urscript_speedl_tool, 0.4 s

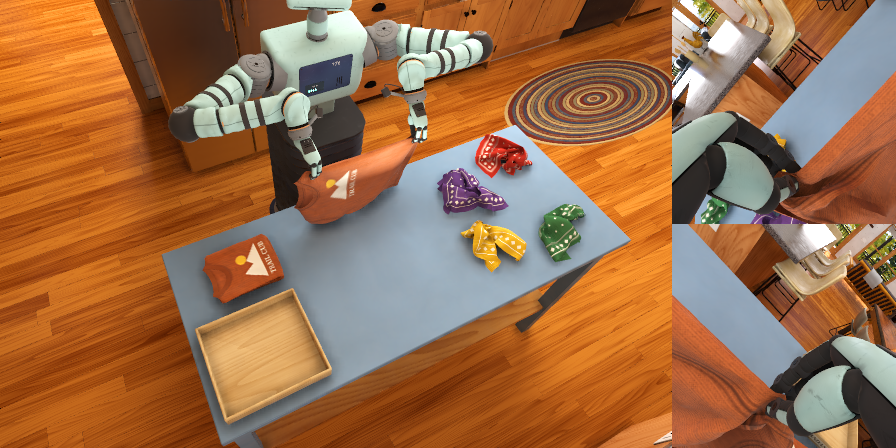R -37 976 847, 0 100 0, 43 0 -90, 0, tips 12 37 103, 18 46 105, 3 44 104. L 267 974 993, 0 100 1, -43 -1 91, 0, tips 10 -38 102, 18 -46 105, 2 -47 105. Base. Camera 2098, 2 82 57, 100 -3 0

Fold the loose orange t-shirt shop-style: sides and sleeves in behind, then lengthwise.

speedl(in_tool([-0.002, -0.030, -0.124, 0.00, 0.00, 0.00]), a=5) # right
rq_move(255) # right
set_thumb([0.000, 0.000, 0.000]) # right
set_index([0.000, 0.000, 0.000]) # right
set_middle([0.000, 0.000, 0.000]) # right
speedl(in_tool([-0.001, 0.029, -0.125, 0.00, 0.00, 0.00]), a=5) # left
rq_move(255) # left
set_thumb([0.000, 0.000, 0.000]) # left
set_index([0.000, 0.000, 0.000]) # left
set_middle([0.000, 0.000, 0.000]) # left
set_base([0.000, 0.000, 0.000])
